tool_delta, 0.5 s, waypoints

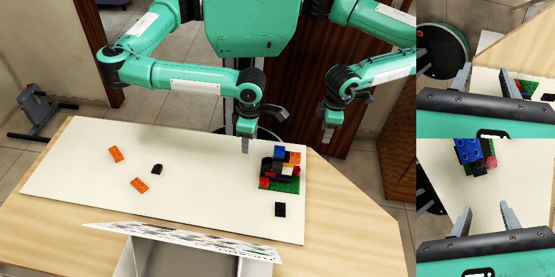R 84 706 636, 1 100 -1, -29 0 -96, 52. L 346 766 719, 0 100 -1, -20 -1 -98, 52. Base. Camera 877, -4 73 68, 100 5 0

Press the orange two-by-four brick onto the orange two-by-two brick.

R313511542500499531500 L500500500 B500500500
